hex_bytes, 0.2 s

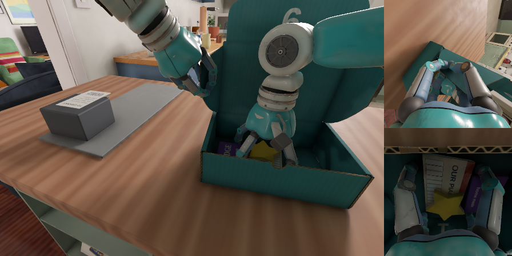R 142 250 280, 0 100 -1, -52 0 86, 125, tips 0 -73 123, 68 0 123, 0 66 123, -80 0 120. L 26 118 351, 53 75 39, 0 -46 89, 2, tips 0 7 123, 7 0 122, 0 -8 124, -7 0 122. Base. Head 20 31. Camera 1105, 0 52 85, 100 0 0

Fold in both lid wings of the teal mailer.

79B7DB7FB80080080008F800800800800800800800800800800800800800800800800800800FFF800800800800800800800800800800800800800800800800800
